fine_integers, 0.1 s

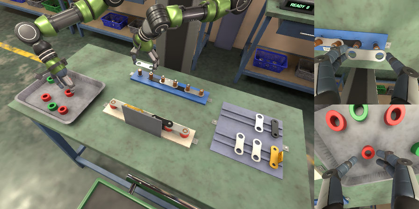R 434 -432 891, 0 0 -100, -42 -91 0, 44, tips 0 -31 146, 12 30 147, -12 30 146. L 259 -119 930, 1 2 -100, -27 -96 -2, 87, tips 0 52 146, 12 -50 147, -12 -53 146. Base. Camera 884 43 1439, -62 -9 -78, -18 98 2
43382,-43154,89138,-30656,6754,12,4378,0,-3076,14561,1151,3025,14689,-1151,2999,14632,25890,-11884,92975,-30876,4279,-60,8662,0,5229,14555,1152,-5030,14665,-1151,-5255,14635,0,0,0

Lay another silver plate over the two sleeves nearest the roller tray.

43493,-43427,86897,-30658,6745,12,4376,0,-3152,14543,1152,3063,14677,-1151,3010,14626,25953,-11831,90391,-30722,4596,-371,7174,0,4124,14568,1151,-4146,14673,-1151,-4351,14654,-7,-7,-1
